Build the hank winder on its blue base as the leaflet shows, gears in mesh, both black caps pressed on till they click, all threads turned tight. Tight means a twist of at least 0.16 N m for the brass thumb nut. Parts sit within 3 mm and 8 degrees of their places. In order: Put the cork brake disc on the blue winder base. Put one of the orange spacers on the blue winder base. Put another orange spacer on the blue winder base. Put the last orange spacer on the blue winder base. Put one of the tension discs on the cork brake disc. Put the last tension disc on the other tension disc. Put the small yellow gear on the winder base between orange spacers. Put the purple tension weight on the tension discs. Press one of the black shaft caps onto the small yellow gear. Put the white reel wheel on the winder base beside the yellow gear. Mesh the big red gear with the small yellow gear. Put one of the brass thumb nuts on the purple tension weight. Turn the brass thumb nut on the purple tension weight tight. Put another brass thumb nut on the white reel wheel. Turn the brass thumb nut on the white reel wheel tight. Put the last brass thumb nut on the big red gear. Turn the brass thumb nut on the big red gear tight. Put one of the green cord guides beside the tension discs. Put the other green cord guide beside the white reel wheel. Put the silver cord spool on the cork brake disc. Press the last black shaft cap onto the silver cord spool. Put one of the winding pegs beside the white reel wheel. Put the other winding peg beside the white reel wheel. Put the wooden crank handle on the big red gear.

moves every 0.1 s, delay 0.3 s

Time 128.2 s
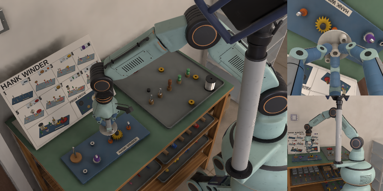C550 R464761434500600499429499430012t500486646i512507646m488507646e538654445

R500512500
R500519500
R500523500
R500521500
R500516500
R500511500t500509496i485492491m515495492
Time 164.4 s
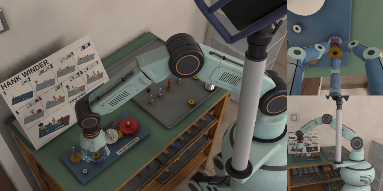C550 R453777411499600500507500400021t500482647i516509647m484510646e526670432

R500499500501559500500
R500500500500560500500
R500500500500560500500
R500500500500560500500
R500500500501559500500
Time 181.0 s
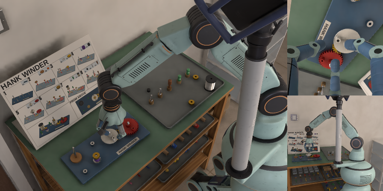C550 R472765431499600499433500574038t500473647i524513646m477513647e540652443

R544500547501490499500
R544500546500489499500
R544500547500489500500
R544500548501489500500
R544500548501490499500
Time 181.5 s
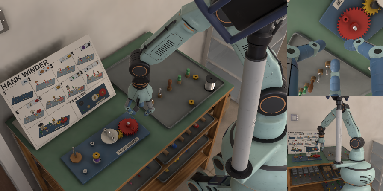C550 R496765457500600499419500559038t500473647i523513646m477513647e556641454

R544500548501490499500
R543500548501489499500
R544500548500489499500
R544500548500489499500
R544501548501489499500
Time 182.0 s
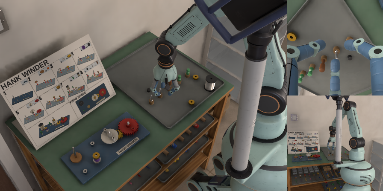C550 R519765483499600499409499542038t500473647i523513646m477513647e571636462

R544502549501489499500
R543511549501490499500
R542522547501490499500
R535533539501491499500
R526538530501494500500
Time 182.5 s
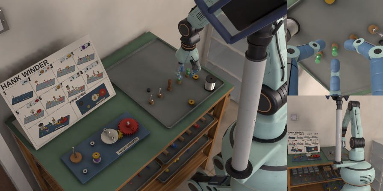C550 R541765506499600499403500525038t500473647i523513646m477513647e579634468

R514532517501497500500
R506522508
R501511502501499499500
hold
hold
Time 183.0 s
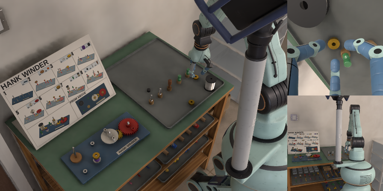C550 R557782525499600499401500511038t500473647i523513646m477513647e577643485

hold
R500506502
R500511502
R500514502
R500513501
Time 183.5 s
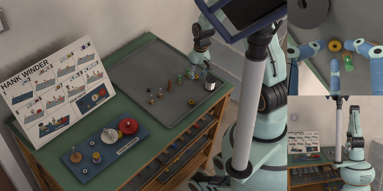C550 R557784525500600500401500511038t500473647i523513646m477513647e576645487

R500508500
hold
hold
Rt500506500i496498500m504497500
hold
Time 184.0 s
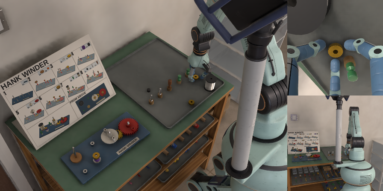C550 R557789526500600500401500511038t500473647i523513646m477513647e574648492

Rt500506500i496498500m504497500
Rt500506500i496498500m505498500
Rt500506500i496498500m505498500
Rt500501500i496498500m505498500
Ri501500500m505497500
Rt500506497i495497497m505497497
